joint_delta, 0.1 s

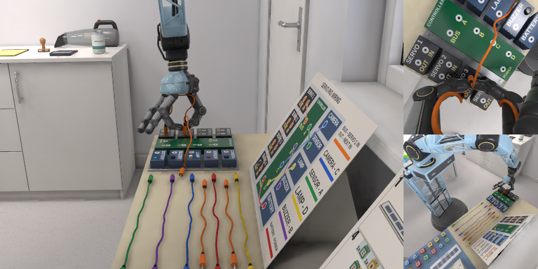R joints -7 75 41 83 114 -59 64, 687 342 43, 0 -23 -97, -98 -19 5, 4, tips 0 -14 158, 30 126 155, 0 13 161, -30 126 155. Torso joints 580. Base. Camera 340 -862 463, 30 89 -33, 95 -33 -2

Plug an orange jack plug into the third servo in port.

R500504498499498503500496t500499500i500498502m500491494r500498501 B500500500
